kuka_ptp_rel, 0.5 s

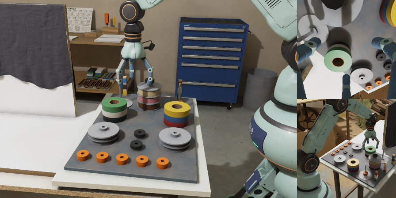R joints 11 32 89 1 54 -116, 530 -101 213, -1 0 -100, -27 96 0, 102, tips 0 -59 147, 51 29 147, -51 29 147. Torso joints 301. Base. Camera 411 840 554, 6 -91 -41, -100 -7 2

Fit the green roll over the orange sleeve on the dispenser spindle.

PTP_REL {A1 -3.52, A2 11.21, A3 -14.90, A4 -0.45, A5 3.62, A6 3.81}
GRIP(102.7)
